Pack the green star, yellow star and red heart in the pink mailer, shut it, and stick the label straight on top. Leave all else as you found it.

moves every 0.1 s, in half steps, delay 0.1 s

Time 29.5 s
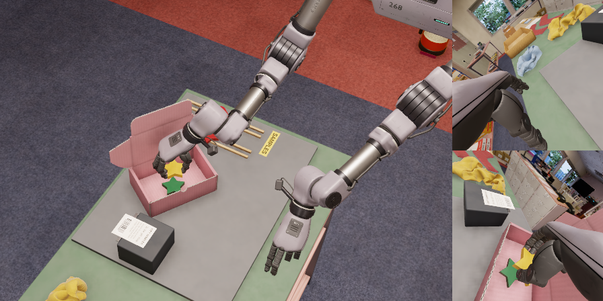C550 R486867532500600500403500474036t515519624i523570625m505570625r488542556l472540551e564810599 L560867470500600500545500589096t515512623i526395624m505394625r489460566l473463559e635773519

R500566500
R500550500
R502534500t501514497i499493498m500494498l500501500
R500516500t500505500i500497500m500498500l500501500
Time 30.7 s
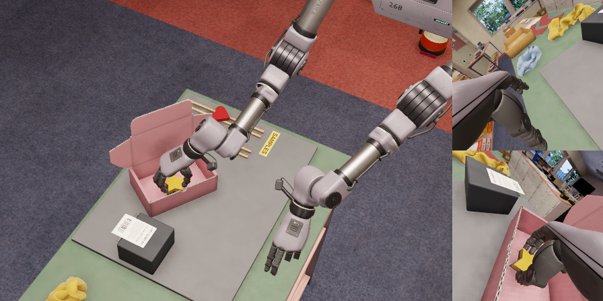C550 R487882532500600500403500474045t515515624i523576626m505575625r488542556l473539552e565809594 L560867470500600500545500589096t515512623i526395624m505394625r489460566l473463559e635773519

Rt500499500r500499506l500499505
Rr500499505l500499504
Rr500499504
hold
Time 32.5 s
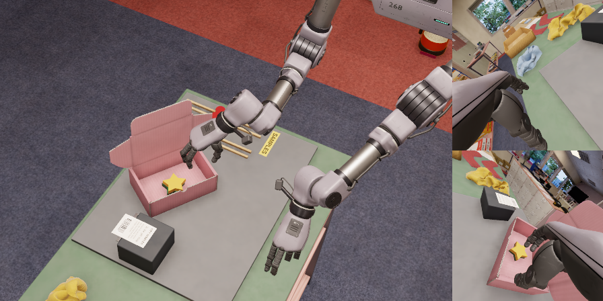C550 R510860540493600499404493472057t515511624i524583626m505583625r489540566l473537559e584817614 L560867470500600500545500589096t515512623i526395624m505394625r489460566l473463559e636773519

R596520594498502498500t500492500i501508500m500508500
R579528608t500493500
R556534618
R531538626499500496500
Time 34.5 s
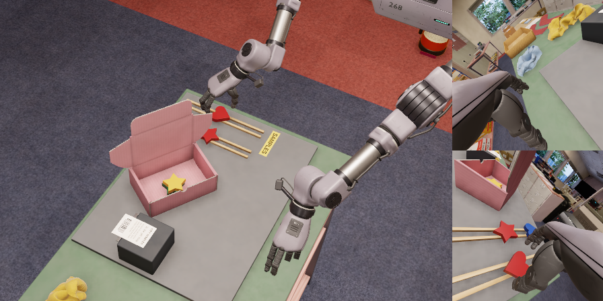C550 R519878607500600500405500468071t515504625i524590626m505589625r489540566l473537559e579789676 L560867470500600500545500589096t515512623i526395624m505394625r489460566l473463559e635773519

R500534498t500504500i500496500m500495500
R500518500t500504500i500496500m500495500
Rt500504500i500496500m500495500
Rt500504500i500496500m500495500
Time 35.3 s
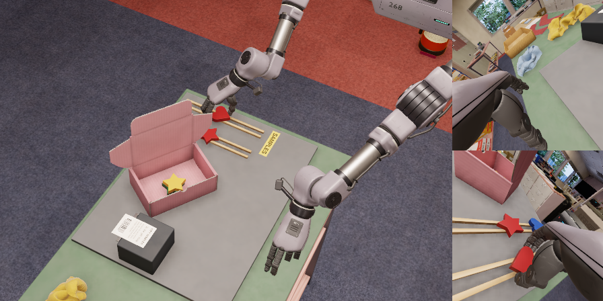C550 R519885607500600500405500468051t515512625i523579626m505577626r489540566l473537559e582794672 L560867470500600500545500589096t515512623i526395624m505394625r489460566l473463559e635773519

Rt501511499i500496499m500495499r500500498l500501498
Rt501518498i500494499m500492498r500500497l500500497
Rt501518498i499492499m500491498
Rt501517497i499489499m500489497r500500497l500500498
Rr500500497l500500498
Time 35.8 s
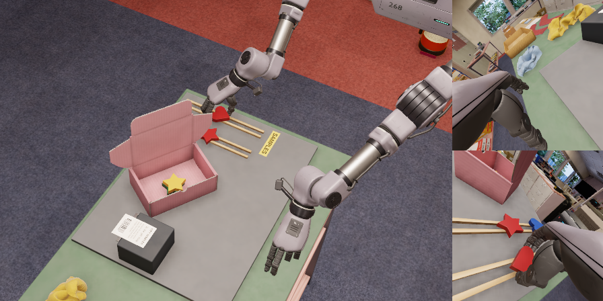C550 R519885607500600500405500468048t515515624i523580625m505577625r489540563l473537557e582794672 L560867470500600500545500589096t515512623i526395624m505394625r489460566l473463559e635773519

R500498502l500500498
R500484502r500500497l500500498
R500464500
R491438494503502504500t502518498m500491498r500501497l500501498
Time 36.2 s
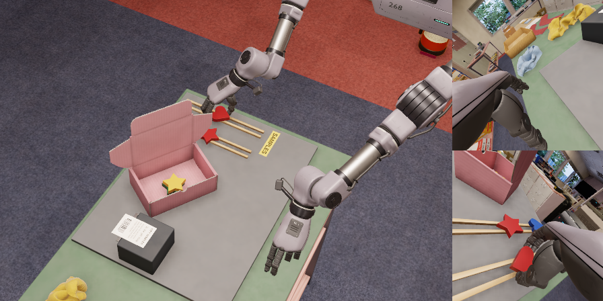C550 R519884607500600500405500468048t514515624i523579626m505576625r489540560l473538555e582793673 L560867470500600500545500589096t515512623i526395624m505394625r489460566l473463559e635773519

R476416482503502508500
R459404465507502515500
R447404455510502521500r500501499l500501498
R443402445513502524500
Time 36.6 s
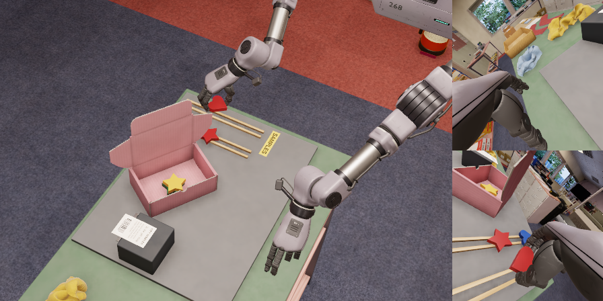C550 R515869604494600503405496469048t514514625i523578626m505576625r488541557l473538553e573786677 L560867470500600500545500589096t515512623i526395624m505394625r489460566l473463559e635773519

R444402449513504524500
R448398448509506525500r500501499l500501499
R452396448506508523500
R460390446504510522500
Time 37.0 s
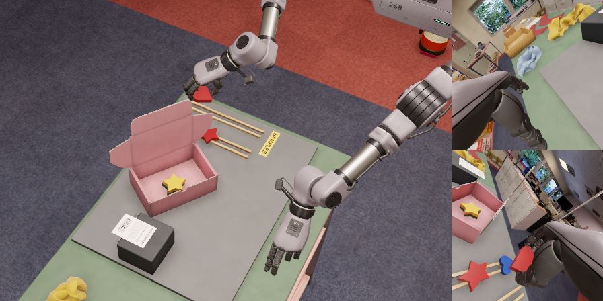C550 R503848594478597511406482471048t514514625i523578626m505576625r488542556l472539551e563787672 L560867470500600500545500589096t515512623i526395624m505394625r489460566l473463559e635773519

R466390445501512518500
R470390445499512514500
R471392440496512513500
R473400428491512508500
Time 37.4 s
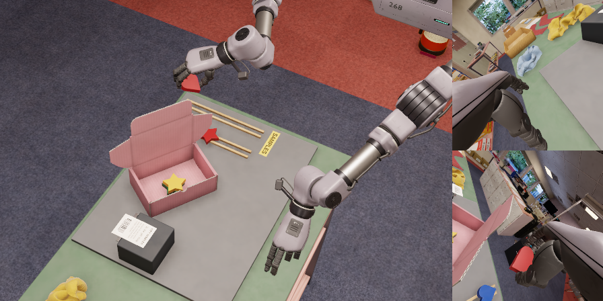C550 R495826583467593514407471478048t514514625i523578626m505576625r488543556l472540550e555791662 L560867470500600500545500589096t515512623i526395624m505394625r489460566l473463559e635773519

R476418413486512501500
R477444396482506493500
R477472386481500487500
R479506384485494484500
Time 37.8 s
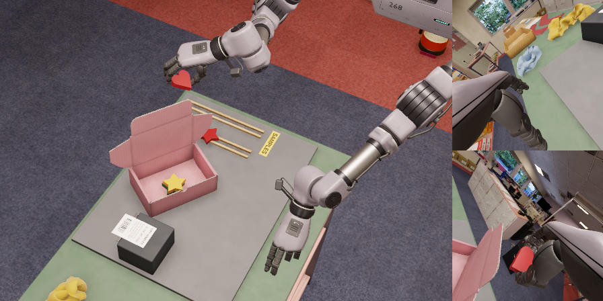C550 R489809566467594508406469487048t514514625i523578626m505576625r488543556l472540550e554803636 L560867470500600500545500589096t515512623i526395624m505394625r489460566l473463559e635773519

R479532384487488484500t503518497
R483562397491486483500
R486584413493486483500
R492608434497488484500
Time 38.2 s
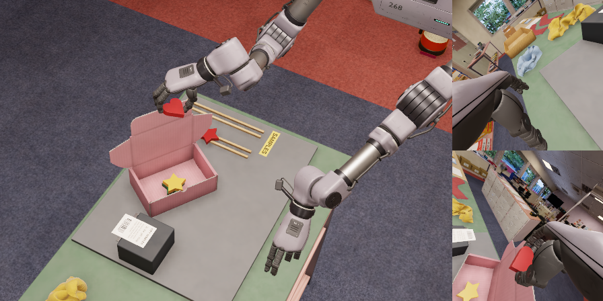C550 R485814543479598498404479483048t515514625i523579626m505576625r488543556l472540550e557808611 L560867470500600500545500589096t515512623i526395624m505394625r489460566l473463559e635773519

R494618456499490486500
R498626476501492486500
R499624494503494485500
R500618510504496487500
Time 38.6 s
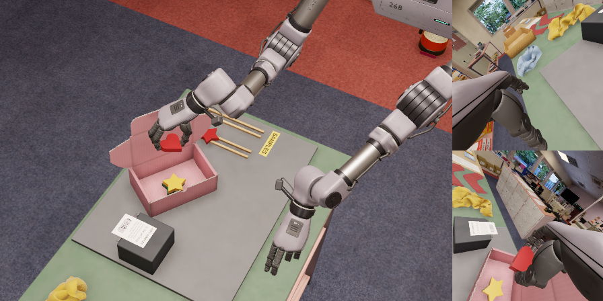C550 R484837532490599497403490476048t516514625i523579626m505576625r488543556l472540550e561809603 L560867470500600500545500589096t515512623i526395624m505394625r489460566l473463559e635773519

R502606520504498489500
R502580520503500491500
R501556514503500493500
R499528508
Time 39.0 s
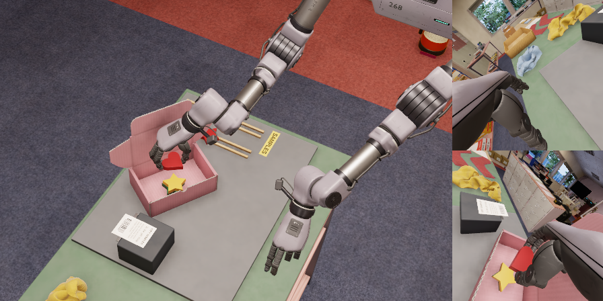C550 R485858534499600499403499474048t516514625i523579626m505576625r488543556l472540550e563810603 L560867470500600500545500589096t515512623i526395624m505394625r489460566l473463559e635773519

Rt500518497
hold
hold
R500512500
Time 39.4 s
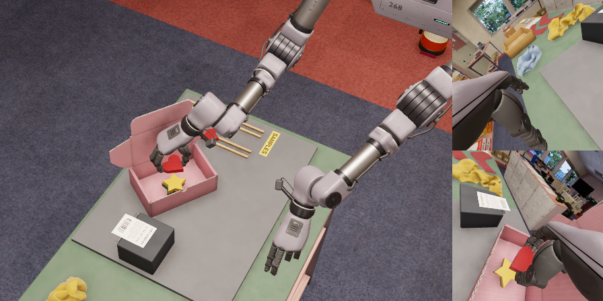C550 R485861535500600500403500474048t515514624i523578626m505576625r488543556l472540550e563810603 L560867470500600500545500589096t515512623i526395624m505394625r489460566l473463559e635773519

R500526500
R500544500
R500556500
R500560500
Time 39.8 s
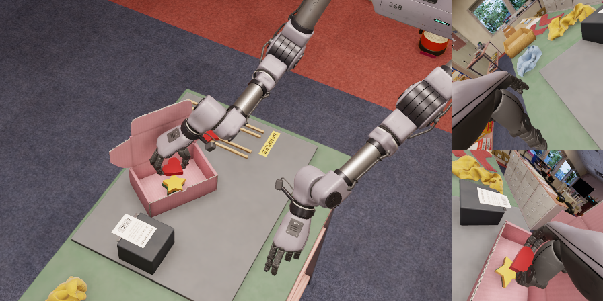C550 R485866535500600500403500474048t514514624i523578626m505576625r488543556l472540550e563810602 L560867470500600500545500589096t515512623i526395624m505394625r489460566l473463559e635773519

R500554500
R500540500
R500528500t502514498i500493499m500494499
R500514500t501505500i500498500m500498500
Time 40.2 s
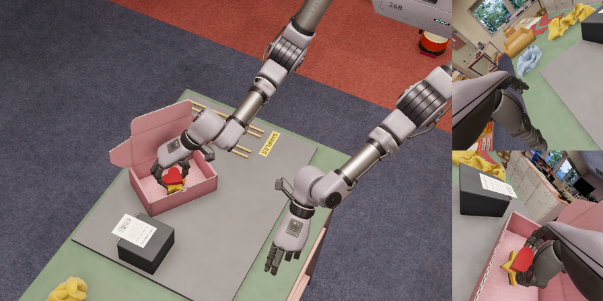C550 R485877535500600500403500474048t514514624i523578626m505576625r488543556l472540550e564810599 L560867470500600500545500589096t515512623i526395624m505394625r489460566l473463559e635773519

Rt500499500i500501500m500501500
hold
Rt500499500i500501500
Ri500501500m500501500
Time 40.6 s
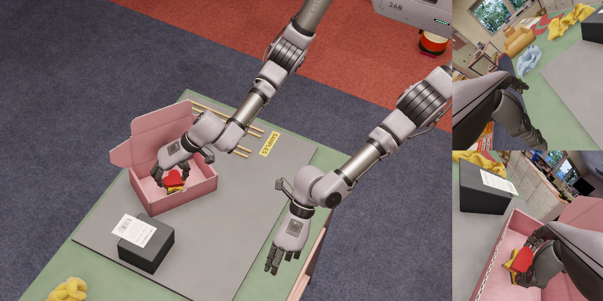C550 R485879535500600500403500474051t514512625i523580626m505577626r488543556l472540550e564810598 L560867470500600500545500589096t515512623i526395624m505394625r489460566l473463559e635773519

Rt500497500i500503500m500503500
Rt500494500i501506500m500508500r500499503l500499503
Rt500492500i501508500m500511500r500498506l500499504
Rt500492500i501508500m500511500r500498508l500499505
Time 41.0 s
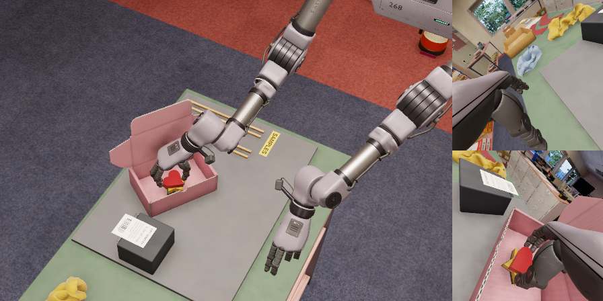C550 R485879535500600500403500474057t514509625i524583626m505581626r488542556l472540551e564810598 L560867470500600500545500589096t515512623i526395624m505394625r489460566l473463559e635773519

Rt501496500l500499505
Rr500500504l500499504
Rl500499503
Rr500500502l500499502
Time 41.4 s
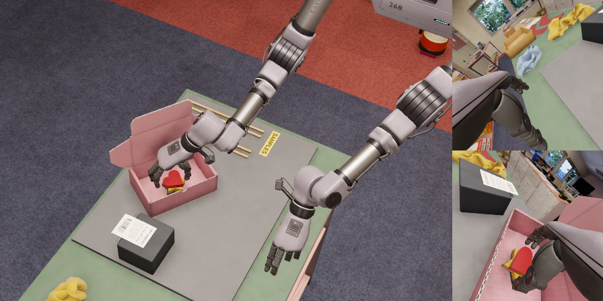C550 R485879535500600500403500474073t515503625i525591626m505591626r489540564l473538557e564810598 L560867470500600500545500589096t515512623i526395624m505394625r489460566l473463559e635773519

hold
hold
R502486498
R501470496
R503450495
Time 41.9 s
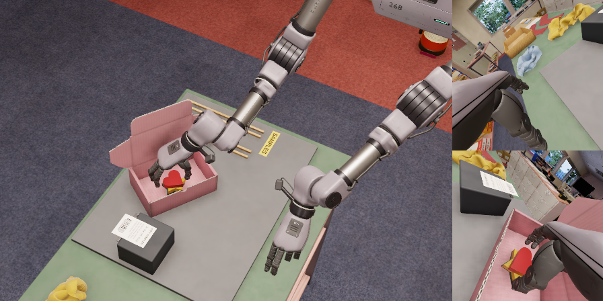C550 R485877535500600500403500474074t515503625i525591626m505591626r489540566l473537559e564810598 L560867470500600500545500589096t515512623i526395624m505394625r489460566l473463559e635773519

R507438495500498500500t500501500i500499500m500498500
R518430501500494500500t500504500i500496500m500495500
R536434508500488500500t500508500i499492500m500492500
R564462527502474500500t500510500i499490500m500490500
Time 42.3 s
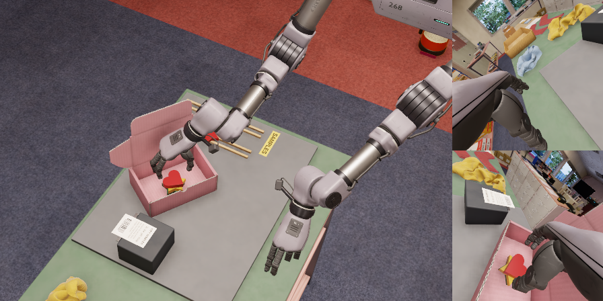C550 R488864535500600500404500472069t515505625i524589626m505588626r489540566l473537559e565811603 L560867470500600500545500589096t515512623i526395624m505394625r489460566l473463559e635773519

R587492541502464500500t500511500i499489500m500489500
R592512548500462498500t500510500i499490500m500489500
R579514541500468498500t500510500i500495500m500494500
R558512530500474498500t500504500i499495500m500495500
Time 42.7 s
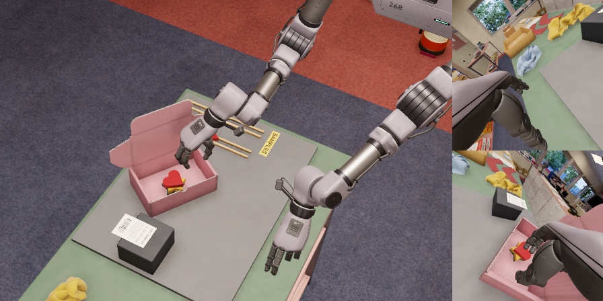C550 R504862542500600500413500451043t515517625i523575626m505575626r489540566l473537559e573814618 L560867470500600500545500589096t515512623i526395624m505394625r489460566l473463559e636773519

R540512519500482498500t500503500i500496500m500496500
R520508511i500497499m500498499
Rt500508499i500495499m500496499r500500499l500500499
R500500500t500502500i500499500m500499500r500499500l500500501
